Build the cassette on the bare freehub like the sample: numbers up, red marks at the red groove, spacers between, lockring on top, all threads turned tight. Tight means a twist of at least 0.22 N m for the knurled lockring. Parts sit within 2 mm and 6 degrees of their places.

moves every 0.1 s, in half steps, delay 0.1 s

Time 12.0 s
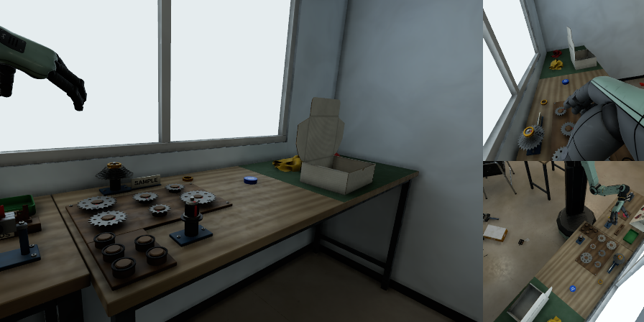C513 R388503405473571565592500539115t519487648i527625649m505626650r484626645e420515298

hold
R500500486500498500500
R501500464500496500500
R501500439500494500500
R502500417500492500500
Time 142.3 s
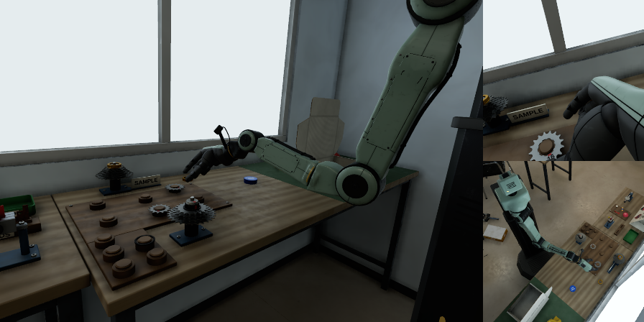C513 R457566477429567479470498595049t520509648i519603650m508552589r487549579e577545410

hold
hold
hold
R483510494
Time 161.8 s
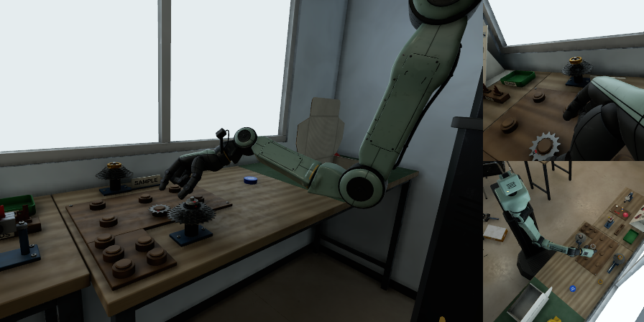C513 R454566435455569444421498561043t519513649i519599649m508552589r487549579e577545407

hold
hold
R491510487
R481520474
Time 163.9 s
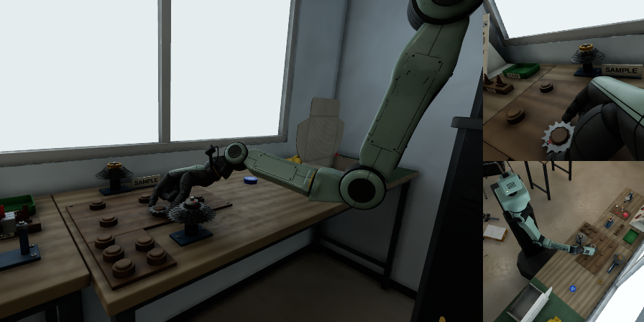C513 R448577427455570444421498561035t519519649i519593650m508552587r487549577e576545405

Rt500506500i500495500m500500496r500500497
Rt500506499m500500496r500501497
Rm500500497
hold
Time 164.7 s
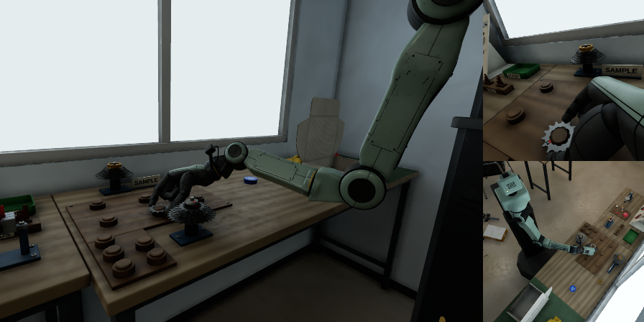C513 R448575427455570444421498561034t519520649i519593650m508552581r487550572e576545405

R510432492500490500500
R522422481500482500500
R537426466500472500500
R548444458500466500500
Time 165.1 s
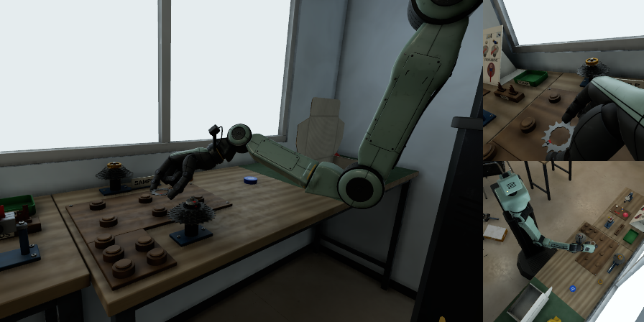C513 R451561425459570441417498556034t519520649i519593650m508552580r487550572e575545406

R553466451500462500500
R553482449498460499500
R553490449498462499500
R549496454498466499500
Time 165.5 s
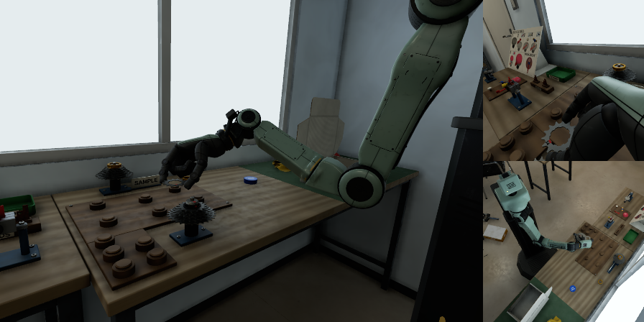C513 R463552414476570433405498532034t519520649i519593650m508552580r487550572e576545406

R542500460498470499500
R532506468500476500500
R523514478500482500500
R512524488498488499500
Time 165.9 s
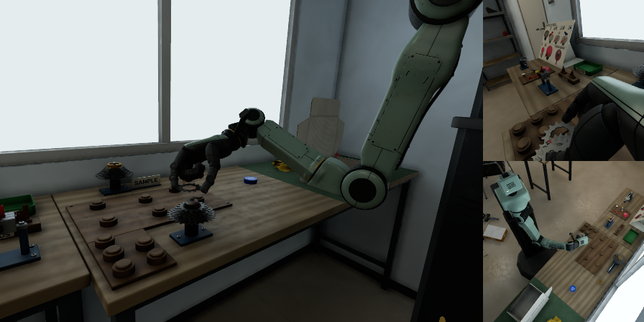C513 R473552405491570429401498511034t519520649i519593650m508552580r487550572e578545406

R504530495
R501520498
hold
hold
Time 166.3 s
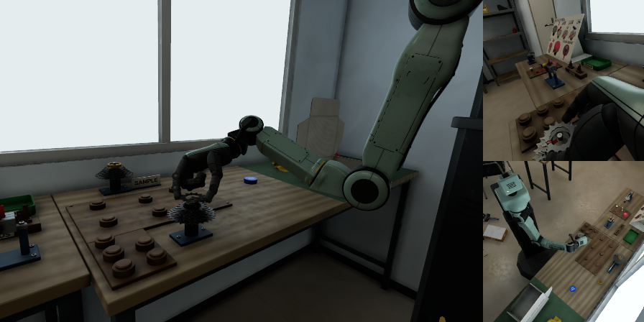C513 R474557403495570428400498505034t519520649i519593650m508552580r487550572e579545405

hold
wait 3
R500508500
R502516501500502500500
R502516501
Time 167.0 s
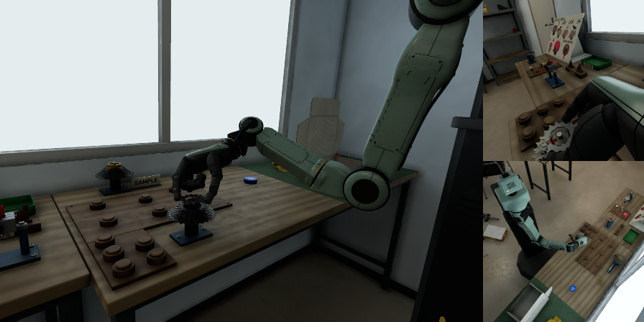C513 R474559403495570429400498506034t519520649i519593650m508552580r487550572e579545405

R500510500
hold
Rt500503500i501496500r500500499
Rt500501500i500499500
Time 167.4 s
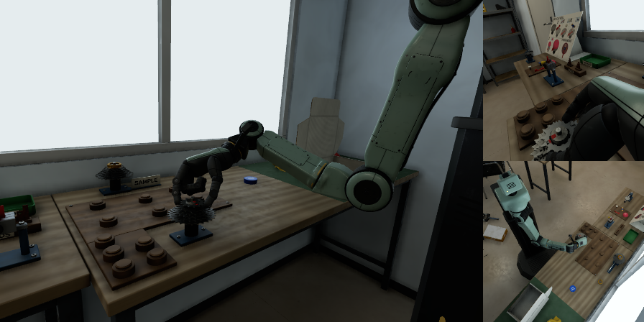C513 R475561403494570429400498506034t519520649i519593650m508552580r487550572e580546404

Rt500499500i500501500r500500501
Rr500500501
Rt500499500i500501500
Rt500499500i500501500
Rt500497500i500503500
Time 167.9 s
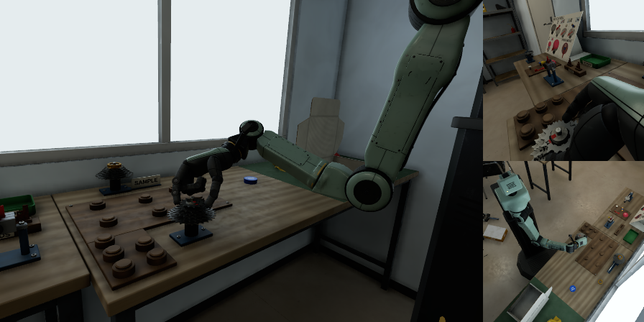C513 R475561403494570429400498506036t519518649i519594650m508552580r487550572e580546404

Rt500496500i500504500
Rm500500503r500499503
Rm500500506r500499505
Rm500500507r500499505
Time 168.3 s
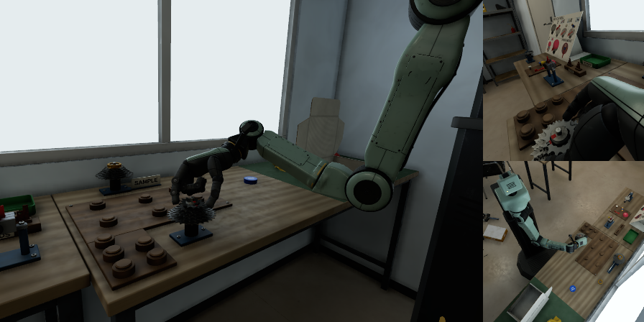C513 R475561403494570429400498506042t519514649i519598650m508552582r487549574e580546404

Rm500500505r500500504
Rm500500503
hold
Rm500500501r500500501
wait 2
R500488500
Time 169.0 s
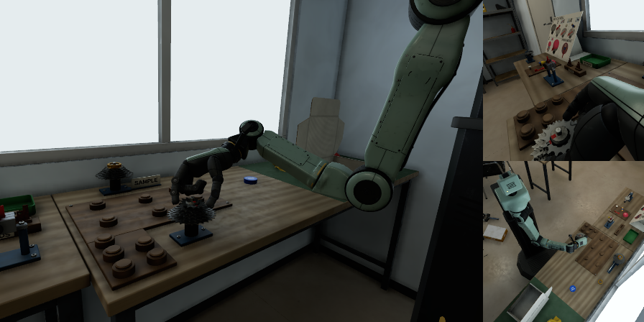C513 R475561403494570429400498506042t519514649i519598650m508552589r487549580e580546404

R502476501
R510478502
R518488504
R519498502
